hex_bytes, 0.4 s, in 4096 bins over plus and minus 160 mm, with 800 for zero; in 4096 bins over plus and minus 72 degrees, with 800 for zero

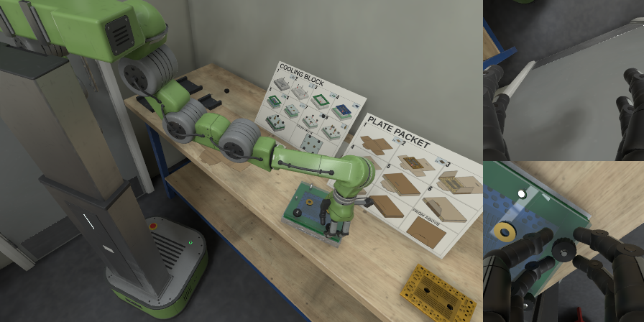R 280 761 465, -1 100 -1, 6 -1 -100, 21, tips 19 -18 147, 18 19 147, -18 18 147, -18 -18 147. L -847 840 1010, 0 100 0, -93 0 -36, 126, tips 18 74 147, 18 -74 147, -18 -74 147, -18 74 147. Base. Camera 832, 0 71 70, 100 0 0

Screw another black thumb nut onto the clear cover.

800800800800800800ECD7FF8588038007B38028007A37FE80084E800800800800800800800000800800800800800800800800800800800800800800800
